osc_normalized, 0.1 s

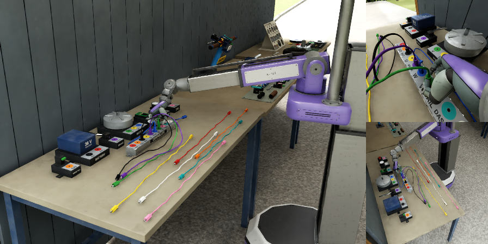R 762 239 50, -40 48 -78, 86 48 -16, 0, tips 17 36 103, 19 60 104, 7 32 69, -8 29 63, -17 31 56. Base. Camera 110 1986 805, 27 -89 -37, -96 -29 1

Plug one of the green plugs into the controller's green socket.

[0.005, -0.001, -0.004, 0.000, 0.000, 0.000, 1.00, 0.000, 0.000, 0.000, 0.000, 0.000, 0.000, 0.000, 0.000, 0.000, 0.000, 0.000, 0.000, 0.000, 0.000, 0.000, 0.000, 0.000, 0.000]
